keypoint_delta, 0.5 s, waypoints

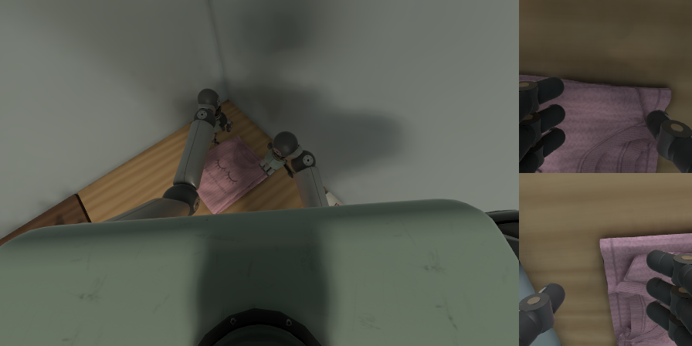R 63 674 340, -6 98 20, -78 8 -62, 64, tips 0 -42 145, 23 40 146, 0 40 146, -23 40 146. L -183 686 507, -2 99 11, 77 -5 63, 63, tips 0 41 145, 23 -40 147, 0 -40 146, -23 -40 147. Base. Head -4 66. Camera 787, 0 91 40, 100 0 0

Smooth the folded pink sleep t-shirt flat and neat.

R500500500t500500500i500500500m500500500r500500500 L502503499515503477492499512t500501500i500500500m500500500r500500500 B500500500 E499500
